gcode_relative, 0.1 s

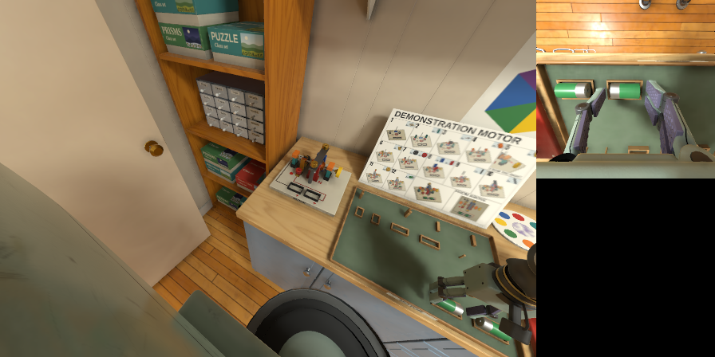R 531 -301 40, 0 0 -100, 0 100 0, 64. Base. Camera 225 42 562, 59 36 -72, 52 -85 0

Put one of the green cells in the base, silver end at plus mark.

G91 G1 X0.0 Y0.0 Z0.0 A0.0 B0.0 C0.0 S35.8
